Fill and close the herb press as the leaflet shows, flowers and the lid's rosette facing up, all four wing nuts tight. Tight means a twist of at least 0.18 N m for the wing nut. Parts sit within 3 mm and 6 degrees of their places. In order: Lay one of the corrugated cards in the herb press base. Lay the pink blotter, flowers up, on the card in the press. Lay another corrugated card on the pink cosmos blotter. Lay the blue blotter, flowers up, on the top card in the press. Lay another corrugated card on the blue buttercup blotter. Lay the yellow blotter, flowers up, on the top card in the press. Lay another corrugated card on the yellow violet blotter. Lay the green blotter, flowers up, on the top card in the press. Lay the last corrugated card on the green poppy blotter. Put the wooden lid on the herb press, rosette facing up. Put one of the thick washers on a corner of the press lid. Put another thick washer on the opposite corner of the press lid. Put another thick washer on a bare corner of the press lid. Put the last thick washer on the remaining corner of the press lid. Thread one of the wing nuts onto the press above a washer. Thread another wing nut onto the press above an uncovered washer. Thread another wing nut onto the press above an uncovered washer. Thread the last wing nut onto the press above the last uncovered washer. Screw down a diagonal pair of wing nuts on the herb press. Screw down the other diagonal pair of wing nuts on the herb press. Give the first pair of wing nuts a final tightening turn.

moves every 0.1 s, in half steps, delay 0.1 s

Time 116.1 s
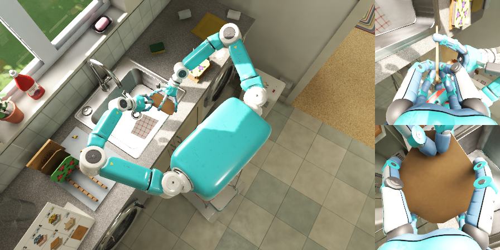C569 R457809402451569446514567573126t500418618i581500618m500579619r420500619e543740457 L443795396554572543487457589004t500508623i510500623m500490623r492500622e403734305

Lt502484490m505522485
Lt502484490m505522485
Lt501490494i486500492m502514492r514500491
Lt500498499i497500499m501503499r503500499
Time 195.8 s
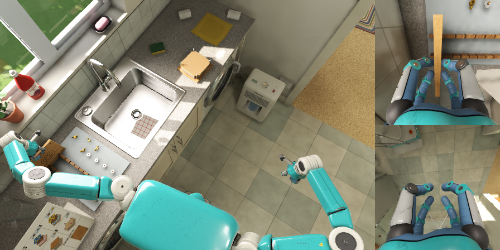C569 R614801306500600500599500513026t500480623i520500623m500520623r480500623e623727237 L298813333500600500597500523021t500517623i517500624m500483624r482500623e350740286

Lt500500499i499500500m500501500r505500500
Lt500494497i491500496m500510496r508500496
Lt500484490i476500485m500524485r522500486
L500498500t500475484i465500473m500535473r533500474
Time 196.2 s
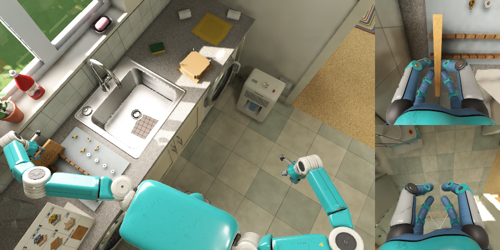C569 R614801306500600500599500513026t500480623i520500623m500520623r480500623e623727237 L298813333500600500597500523017t500516623i515500623m500485624r485500623e350740285

Lt500475482i465500471m500535470r534500472
Lt500476483r533500473
R501498498
Lt500477484
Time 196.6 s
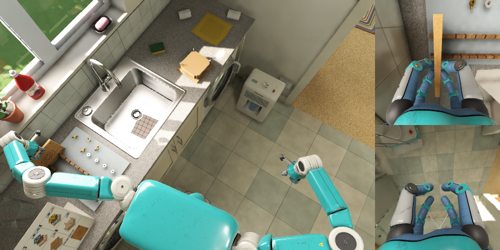C569 R614801306500600500599500513026t500480623i520500623m500520623r480500623e623727237 L298813333500600500597500523014t500514622i513500623m500487623r486500622e350740286

hold
hold
hold
hold
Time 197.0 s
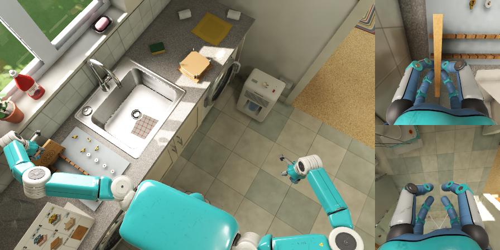C569 R614801306500600500599500513026t500480623i520500623m500520623r480500623e623727237 L298813333500600500597500523014t500514622i513500623m500487623r486500622e350740285

L500494500
hold
hold
hold
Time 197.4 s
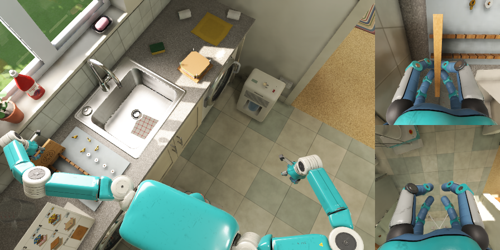C569 R614801306500600500599500513026t500480623i520500623m500520623r480500623e623727237 L298813333500600500597500523014t500514622i513500623m500487623r486500622e350740286

L501476498
L504452500
L521432506498494499500
L542424519498488499500
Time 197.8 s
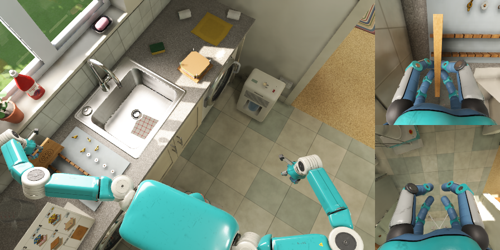C569 R614801306500600500599500513026t500480623i520500623m500520623r480500623e623727237 L299807333500600500597500523014t500514622i513500623m500487623r486500622e351739285

L575442534500478500500
L600470546500470500500e509478478
L612484553501468498500
L614486554501466498500
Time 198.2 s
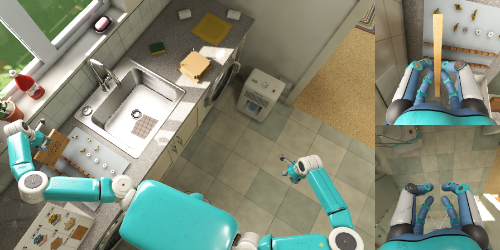C569 R614801306500600500599500513026t500480623i520500623m500520623r480500623e623727237 L317797341500600500592500540014t500513622i513500623m500487623r486500622e353733280

L615484552500466500500
L613484551500466500500
L612484553501466498500
L612486553501466498500e498506538
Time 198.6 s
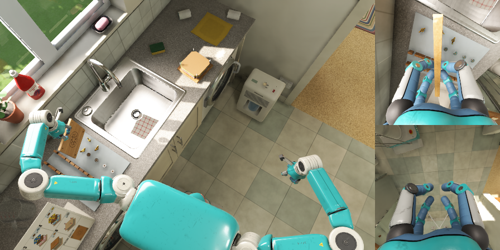C569 R614801306500600500599500513026t500480623i520500623m500520623r480500623e623727237 L342795353499600499579501562014t500513622i513500622m500487623r486500622e354729282

L612486553501466498500
L613484551501466498500
L613484551500466500500
L613484551500466500500
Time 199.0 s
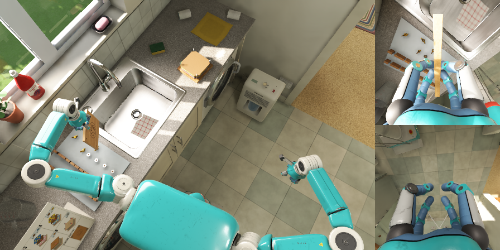C569 R614801306500600500599500513026t500480623i520500623m500520623r480500623e623727237 L366792365500600500561500579014t500513622i513500623m500487623r486500622e354730292

L610486552501466498500
L612486553501466498500
L613484551501466498500
L613484551501466498500t500478485r533499472
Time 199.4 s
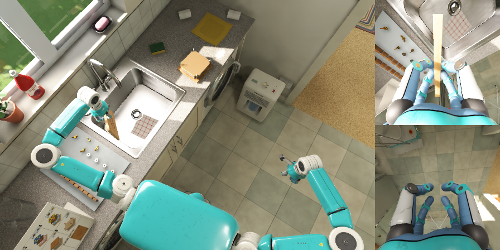C569 R614801306500600500599500513026t500480623i520500623m500520623r480500623e623727237 L391790377500600499540501592014t500513622i513500622m500487623r486500622e357736310

L611484551500468500500e549530599
L613484551500468500500
L613482551501466498500
L611484551501466498500
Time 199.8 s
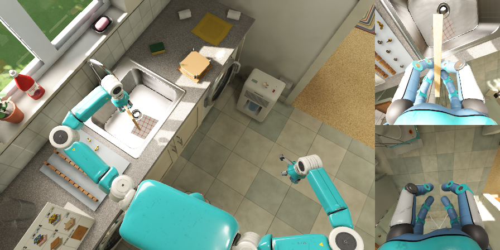C569 R614801306500600500599500513026t500480623i520500623m500520623r480500623e623726237 L416787388500600499516501599014t500513622i513500622m500487623r486500622e367743331

L607484549500468500500
L603486545500470500500
L579488534500476500500
L551490523501484498500
